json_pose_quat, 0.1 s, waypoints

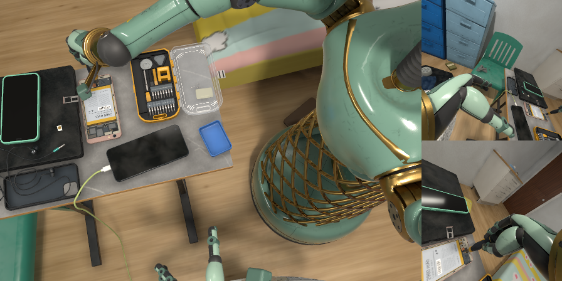R 543 -238 114, 8 -6 -100, 53 -84 9, 5, tips 12 30 104, 20 49 105, 5 47 104. L 425 166 212, 19 -87 -45, -88 -35 32, 81, tips 13 10 103, 18 -89 104, 3 -89 105. Camera 398 200 853, -7 -29 -95, -97 22 0
{"right": {"position": [0.543, -0.238, 0.114], "rotation": [0.038, 0.959, 0.277, 0.031], "gripper": 0.005, "thumb": [0.012, 0.030, 0.104], "index": [0.020, 0.049, 0.105], "middle": [0.005, 0.047, 0.104]}, "left": {"position": [0.425, 0.166, 0.212], "rotation": [0.399, 0.747, -0.407, 0.341], "gripper": 0.081, "thumb": [0.013, 0.010, 0.103], "index": [0.018, -0.089, 0.104], "middle": [0.003, -0.089, 0.105]}}

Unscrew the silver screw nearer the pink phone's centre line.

{"right": {"position": [0.543, -0.237, 0.114], "rotation": [0.039, 0.960, 0.275, 0.026], "gripper": 0.000, "thumb": [0.013, 0.040, 0.101], "index": [0.019, 0.042, 0.103], "middle": [0.005, 0.041, 0.102]}, "left": {"position": [0.426, 0.166, 0.212]}}
